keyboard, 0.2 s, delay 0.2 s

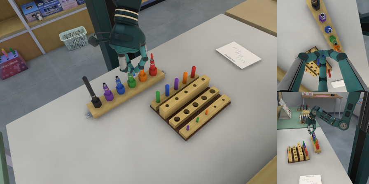R -63 392 422, 0 100 0, 43 0 90, 1, tips 0 -8 152, 8 4 152, -8 5 152. Camera 546, -9 77 64, 99 11 0

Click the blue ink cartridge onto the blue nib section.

> a19 f3 w6 z5
